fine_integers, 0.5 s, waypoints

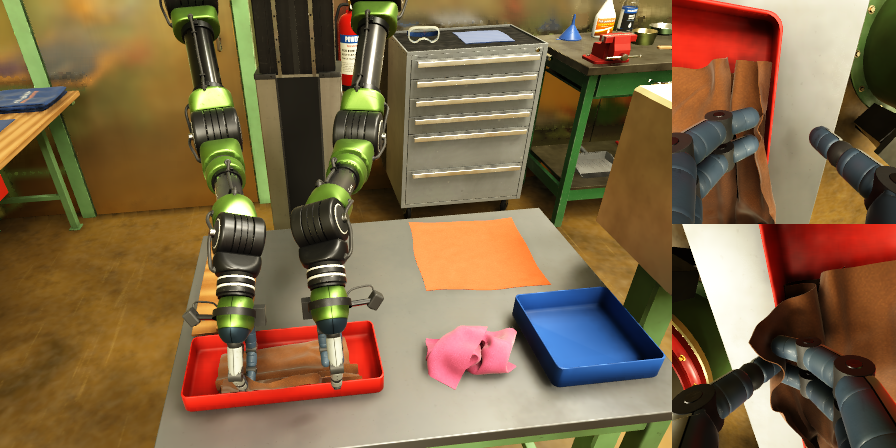R 813 -29 913, 26 0 -97, -97 -3 -26, 0, tips 0 -9 144, 12 0 145, -12 0 145. L 804 121 930, 18 3 -98, 97 15 19, 38, tips 0 28 146, 12 -27 147, -12 -27 147. Base. Camera 1353 162 1560, -84 -4 -54, -3 100 -4
81273,-2877,91271,-21118,20530,-2727,0,0,-887,14351,1151,-48,14501,-1151,16,14504,80399,12081,92968,19625,22876,2151,3769,0,2810,14580,1152,-2685,14667,-1151,-2653,14679,0,0,0

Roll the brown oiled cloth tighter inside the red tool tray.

81299,-2937,91251,-21113,20537,-2661,0,0,967,13348,1152,-1529,13669,-1152,-1469,13673,79800,12066,91968,19636,22885,2131,2707,0,2305,14480,1152,-2283,14618,-1151,-2252,14629,4,-16,0
